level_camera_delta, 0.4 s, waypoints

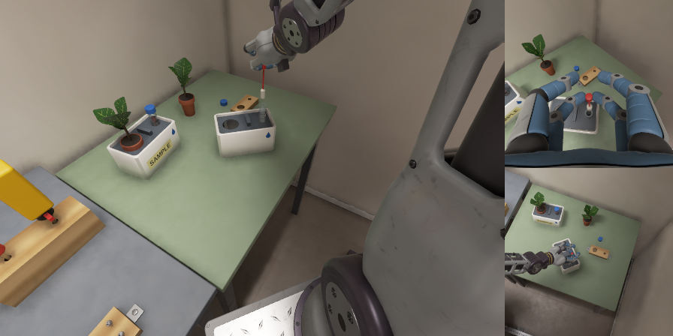R 28 265 615, -25 58 78, 95 -1 32, 26, tips 18 -21 147, 18 21 147, -18 12 147, -18 -12 147. Base. Camera 539, 0 75 66, 100 0 0

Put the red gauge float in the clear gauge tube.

R501500491500499500500t500500500i500500499m500493497r500507497 B500500500
